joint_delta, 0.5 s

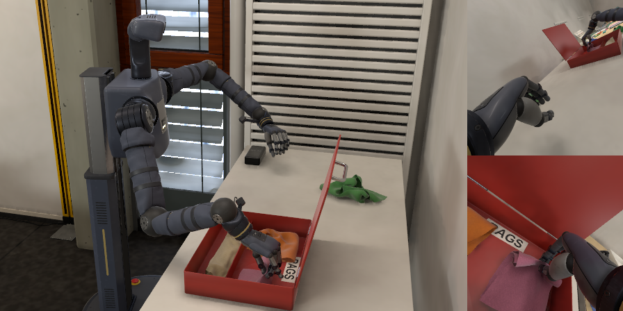R joints 15 30 36 90 -146 79 160, 513 -569 867, 13 2 -99, 97 -20 12, 1, tips 12 33 125, 19 47 124, 5 50 127, -12 47 122, -28 88 109. L joints 93 63 -126 91 15 36 68, 540 226 907, 16 -54 -83, -47 69 -55, 21, tips 15 -28 125, 21 -64 126, 4 -65 126, -13 -64 121, -28 -67 110. Torso joints 682. Base. Camera 482 -1882 1747, -5 92 -38, 100 6 0

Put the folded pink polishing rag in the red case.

R530497470417485449480499t506524491i500488495m500492496r500500499l500501500 L500500500500500500500499t500500500i500500500m500500500 B500500500
